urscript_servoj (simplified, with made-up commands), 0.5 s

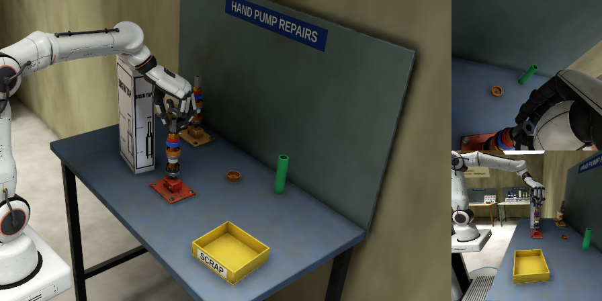R joints -10 1 97 -52 72 40, 622 9 260, -1 0 -100, 77 -64 -1, 16, tips 22 48 176, 34 83 178, 9 86 178, -14 57 90, -30 56 81. Torso joints 472. Camera -286 -1073 981, 63 59 -50, 71 -70 7
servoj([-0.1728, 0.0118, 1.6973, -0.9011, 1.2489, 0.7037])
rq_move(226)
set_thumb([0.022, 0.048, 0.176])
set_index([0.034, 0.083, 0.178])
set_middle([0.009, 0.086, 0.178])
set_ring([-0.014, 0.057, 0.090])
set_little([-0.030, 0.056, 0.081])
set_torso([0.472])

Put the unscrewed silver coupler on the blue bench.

servoj([0.0126, -0.0668, 1.7811, -0.2855, 0.9177, -0.1722])
rq_move(254)
set_thumb([0.023, 0.065, 0.172])
set_index([0.032, 0.075, 0.175])
set_middle([0.009, 0.077, 0.175])
set_ring([-0.014, 0.058, 0.082])
set_little([-0.030, 0.058, 0.075])
